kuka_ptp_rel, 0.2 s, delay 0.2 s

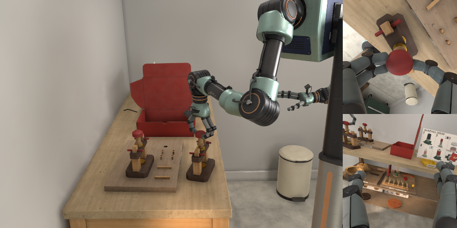R joints -32 36 70 -27 71 117, 296 -333 138, 66 75 -7, 74 -63 24, 126, tips 0 -75 146, 12 74 147, -12 74 147. L joints -18 34 123 33 -99 -168, 321 335 165, 0 0 -100, 100 -9 0, 37, tips 0 28 130, 12 -26 131, -12 -26 131. Torso joints 945. Base. Camera -486 1290 727, 67 -66 -35, -71 -70 -5

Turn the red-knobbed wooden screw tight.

L: PTP_REL {A1 -0.21, A2 0.41, A3 0.13, A4 0.38, A5 0.26, A6 22.27}
L: GRIP(46.0)
L: SET_thumb({thumb_x 0.0, thumb_y 1.7, thumb_z -0.9})
L: SET_index({index_x 0.0, index_y -1.5, index_z -0.8})
L: SET_middle({middle_x 0.0, middle_y -2.2, middle_z 0.1})
